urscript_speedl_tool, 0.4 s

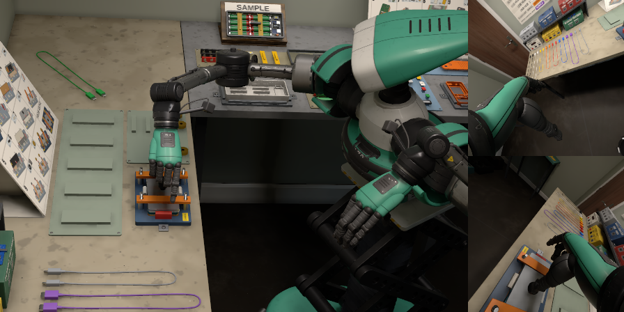R -43 1162 1497, -1 100 -3, 12 -3 -99, 65, tips 15 -8 124, 18 102 125, 6 44 81, -10 40 66, -22 39 59. L 353 989 1181, -1 100 1, 88 0 47, 96, tips 15 12 123, 21 -106 124, 4 -106 125, -13 -107 122, -28 -104 102. Base. Camera 1247, 6 58 81, 100 -10 0

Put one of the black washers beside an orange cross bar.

speedl(in_tool([0.002, -0.007, -0.002, 0.00, 0.00, 0.00]), a=5) # right
rq_move(79) # right
set_thumb([0.000, 0.018, 0.004]) # right
set_index([-0.002, -0.005, 0.002]) # right
set_middle([0.000, 0.000, -0.003]) # right
set_ring([0.000, 0.000, 0.000]) # right
set_little([0.000, 0.000, 0.000]) # right
speedl(in_tool([0.000, 0.000, 0.000, 0.00, 0.00, 0.00]), a=5) # left
rq_move(0) # left
set_thumb([0.000, 0.000, 0.000]) # left
set_index([0.000, 0.000, 0.000]) # left
set_middle([0.000, 0.000, 0.000]) # left
set_ring([0.000, 0.000, 0.000]) # left
set_little([0.000, 0.000, 0.000]) # left
set_base([0.000, 0.000, 0.000])
